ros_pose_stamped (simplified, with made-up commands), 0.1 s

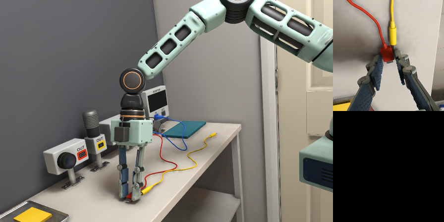R 377 474 27, -12 27 -96, -91 -42 0, 27. Camera -178 712 360, 80 -55 -23, -59 -80 -13
pose: {position: {x: 0.3772, y: 0.4738, z: 0.0274}, orientation: {x: -0.833, y: 0.533, z: 0.123, w: 0.082}}
gripper: {position: 0.0267}

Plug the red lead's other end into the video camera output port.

pose: {position: {x: 0.3799, y: 0.4747, z: 0.0244}, orientation: {x: -0.833, y: 0.533, z: 0.123, w: 0.082}}
